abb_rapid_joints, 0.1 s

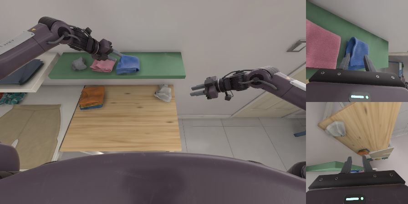R joints 62 76 -77 103 -42 23 50, 503 -225 339, 25 70 -67, -94 34 0, 32. L joints 90 52 -90 80 -48 13 -49, 680 206 429, 47 -50 -73, -1 -83 56, 42. Torso joints 941. Base. Head 0 58. Camera 126 -1 837, 53 0 -85, 0 -100 0
T_ROB_R: MoveAbsJ [62.2,75.7,-76.7,103.4,-42.5,23.1,50.5], vmax, fine, tool0;
T_ROB_R: g_MoveTo 32.0;
T_ROB_L: MoveAbsJ [89.9,51.7,-90.2,79.6,-48.1,12.7,-49.0], vmax, fine, tool0;
T_ROB_L: g_MoveTo 42.3;
Set_torso [941.2];
Set_base [0.0,0.0,0.0];
Set_head [-0.1,58.0];

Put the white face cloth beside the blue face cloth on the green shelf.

T_ROB_L: MoveAbsJ [91.0,53.3,-89.8,80.7,-49.6,13.3,-49.0], vmax, fine, tool0;
Set_base [0.0,0.1,0.0];
